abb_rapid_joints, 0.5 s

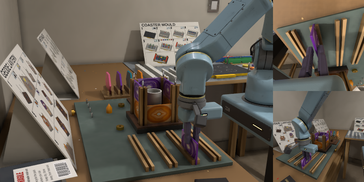R joints -59 47 -40 106 29 51 72, 490 263 68, 0 0 -100, 100 0 0, 12. Torso joints 530. Base. Camera 806 905 406, -25 -92 -29, -97 26 0
MoveAbsJ [-58.8,47.2,-39.9,105.7,29.4,50.9,71.8], vmax, fine, tool0;
g_MoveTo 12.0;
Set_torso [530.1];
Set_base [0.0,0.0,0.0];

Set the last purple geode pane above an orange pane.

g_MoveTo 0.0;
Set_base [0.0,0.1,0.0];
